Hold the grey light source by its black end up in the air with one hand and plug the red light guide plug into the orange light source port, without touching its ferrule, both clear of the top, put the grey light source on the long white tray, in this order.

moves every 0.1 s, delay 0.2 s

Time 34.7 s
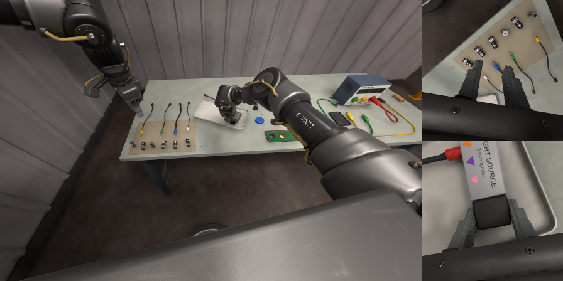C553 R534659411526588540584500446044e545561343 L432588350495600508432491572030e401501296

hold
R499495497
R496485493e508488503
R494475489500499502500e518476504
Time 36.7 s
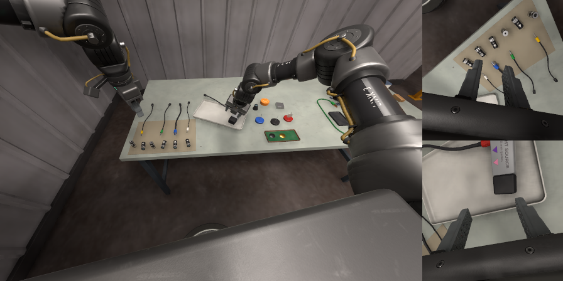C553 R529634403490589545587530461064e579538343 L432588350495600508432491572030e401501296

hold
hold
hold
hold
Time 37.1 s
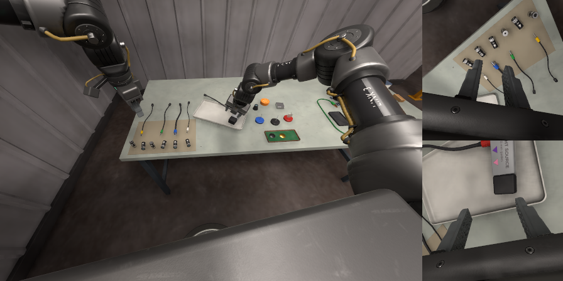C553 R529634403490589545587530461064e579538343 L432588350495600508432491572030e401501296

hold
hold
hold
hold
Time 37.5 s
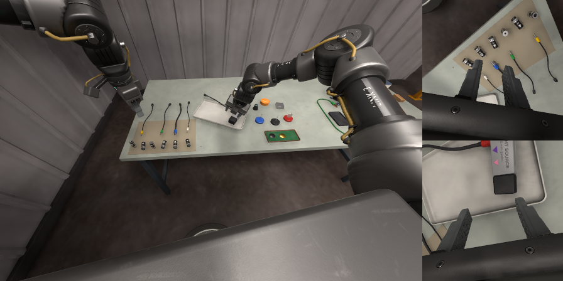C553 R529634403490589545587530461064e579538343 L432588350495600508432491572030e401501296

done
